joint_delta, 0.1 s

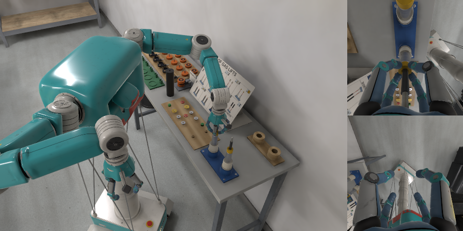R joints 87 106 -67 126 -65 95 46, 308 -402 437, 0 0 -100, -100 8 0, 62, tips 0 -38 123, 38 0 123, 0 38 123, -38 0 123. L joints 77 39 -86 87 -95 73 -28, 486 153 174, 1 0 -100, -1 -100 0, 22, tips 0 17 123, 18 0 122, 0 -18 123, -18 0 123. Torso joints 584. Base. Camera 592 -782 1120, -24 70 -67, 95 31 -1

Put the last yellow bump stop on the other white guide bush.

R500500500500500500500499t500500500i500500500m500501500r500500500 L500500500500500500500486t500500499i499500500m500501500r501500500 B500500500
